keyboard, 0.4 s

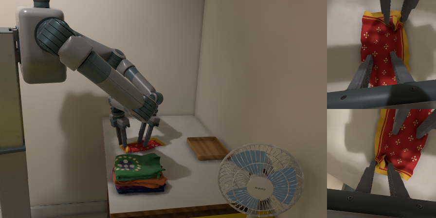R -183 734 1571, 13 99 10, 62 0 -78, 30. L -78 734 1595, -23 96 -18, -62 0 78, 45. Base. Camera 1539, 2 32 95, 100 -5 0

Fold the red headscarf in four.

R> f3 L> f5
